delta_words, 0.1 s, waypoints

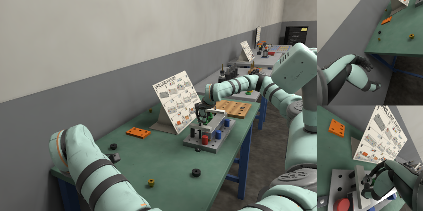R 187 473 1033, 0 100 0, -25 0 97, 12, tips 14 22 91, 15 55 92, 5 37 56. L -208 396 477, 0 100 0, 49 0 -87, 40, tips 13 -13 105, 20 -66 105, 6 -66 105. Base. Camera 589, -1 34 94, 100 4 0

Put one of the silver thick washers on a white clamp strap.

R right 2 down 2 close 4t500503498i500497499m500500500 L right 1 away 1 cw 1 open 1t500501500i500500500m500500500 B500500500
